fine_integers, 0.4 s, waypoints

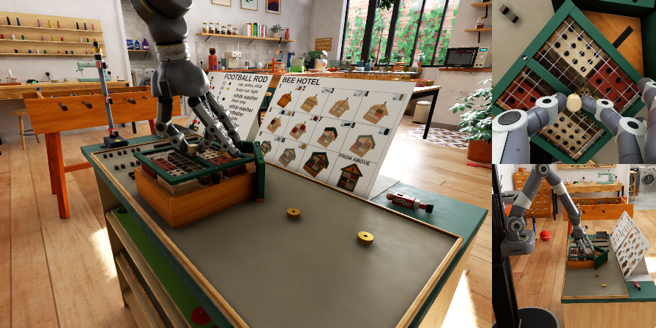R 505 146 139, 17 4 -98, 55 -84 6, 17, tips 0 -21 176, 30 95 177, 0 19 178, -30 103 173. Camera 186 -328 309, 67 65 -36, 69 -72 0
50537,14555,13867,29891,8977,2784,1686,0,-2140,17561,3034,9482,17656,0,1876,17803,-3034,10313,17333

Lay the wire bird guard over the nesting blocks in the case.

50563,14591,13166,29905,8975,2863,1424,0,-2141,17512,3034,9465,17667,0,1830,17754,-3034,10328,17278
